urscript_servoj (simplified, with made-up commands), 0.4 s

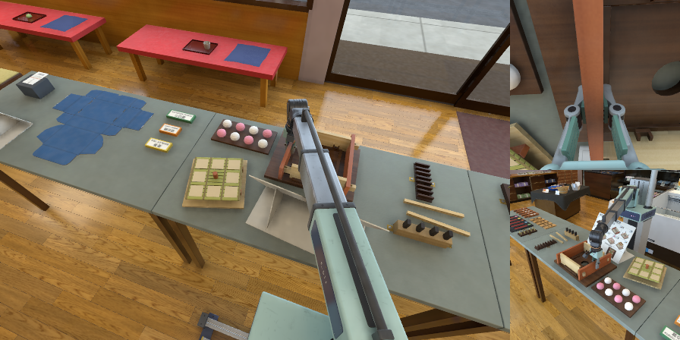R joints -22 82 178 164 0 -82 23, 788 295 59, 0 0 -100, -2 -100 0, 15. Torso joints 704. Base. Camera 25 195 886, 57 20 -79, 33 -94 0
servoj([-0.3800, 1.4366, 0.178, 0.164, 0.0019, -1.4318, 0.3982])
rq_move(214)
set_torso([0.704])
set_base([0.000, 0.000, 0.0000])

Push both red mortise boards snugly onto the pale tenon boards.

servoj([-0.3783, 1.4365, 0.178, 0.163, 0.0020, -1.4316, 0.3878])
rq_move(184)
